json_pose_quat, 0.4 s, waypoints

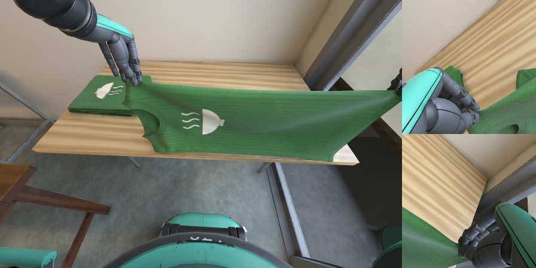R 429 -438 1069, -1 -1 -100, 100 0 -1, 0, tips 15 39 125, 22 53 126, 4 53 126, -13 47 122, -28 49 109. L 437 182 1074, -2 0 -100, -100 -1 2, 0, tips 15 -39 125, 21 -52 126, 4 -49 126, -12 -47 121, -28 -49 109. Base. Head 3 46. Camera 144 4 1260, 58 4 -81, 5 -100 -1
{"right": {"position": [0.429, -0.438, 1.069], "rotation": [0.002, -0.705, -0.709, 0.006], "gripper": 0.000, "thumb": [0.015, 0.039, 0.125], "index": [0.022, 0.053, 0.126], "middle": [0.004, 0.053, 0.126], "ring": [-0.013, 0.047, 0.122], "little": [-0.028, 0.049, 0.109]}, "left": {"position": [0.437, 0.182, 1.074], "rotation": [0.006, 0.712, -0.702, -0.007], "gripper": 0.000, "thumb": [0.015, -0.039, 0.125], "index": [0.021, -0.052, 0.126], "middle": [0.004, -0.049, 0.126], "ring": [-0.012, -0.047, 0.121], "little": [-0.028, -0.049, 0.109]}, "base": [0.000, 0.000, 0.000], "head": [0.051, 0.798]}

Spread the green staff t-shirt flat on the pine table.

{"right": {"position": [0.451, -0.438, 1.051], "rotation": [0.003, -0.703, -0.711, 0.004], "thumb": [0.022, 0.084, 0.098], "index": [0.019, 0.028, 0.113], "middle": [0.005, 0.038, 0.119], "ring": [-0.013, 0.048, 0.122], "little": [-0.028, 0.048, 0.109]}, "left": {"position": [0.459, 0.182, 1.055], "rotation": [0.006, 0.712, -0.702, -0.006], "gripper": 0.001, "thumb": [0.022, -0.082, 0.099], "index": [0.018, -0.025, 0.112], "middle": [0.005, -0.035, 0.118], "little": [-0.028, -0.050, 0.110]}}
